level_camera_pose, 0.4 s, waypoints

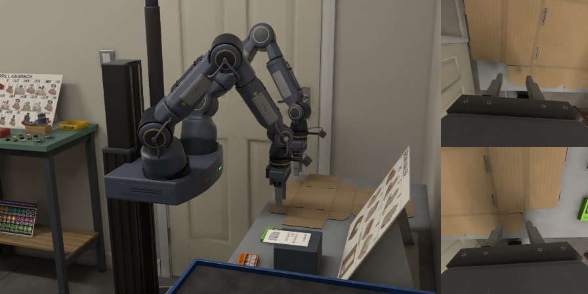R 179 639 1598, 2 100 7, -32 8 -95, 50. L 275 638 1884, -2 100 -7, -32 -8 -94, 50. Base. Camera 684, -1 28 96, 100 3 0
R545660649502600507468508405050 L569660721498600493468492406050 B500500500

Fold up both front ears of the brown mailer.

R545667649503600507468508405050 L569667721498600493468492406050
